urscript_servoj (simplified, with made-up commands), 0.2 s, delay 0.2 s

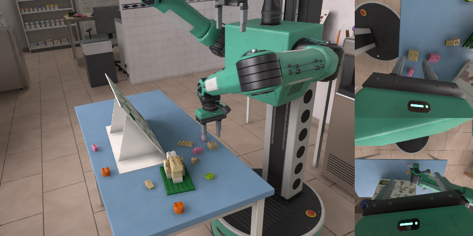R joints 128 17 -67 115 -42 100 -70, 260 -5 467, 0 0 -100, 0 100 0, 110. L joints 100 12 -113 125 87 -67 9, 353 -7 57, -1 0 -100, 98 -21 -1, 48. Torso joints 510. Base. Camera 1025 807 645, -48 -76 -43, -83 56 -6
right: servoj([2.2412, 0.2936, -1.1744, 2.0064, -0.7267, 1.7473, -1.2131])
right: rq_move(0)
left: servoj([1.7509, 0.2089, -1.9784, 2.1831, 1.5142, -1.1683, 0.1658])
left: rq_move(143)
set_torso([0.510])
set_base([0.000, 0.000, 0.0000])

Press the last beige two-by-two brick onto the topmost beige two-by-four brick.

left: servoj([1.7086, 0.2003, -2.0173, 2.1762, 1.4461, -1.1501, 0.2120])
set_base([0.000, 0.000, -0.0004])
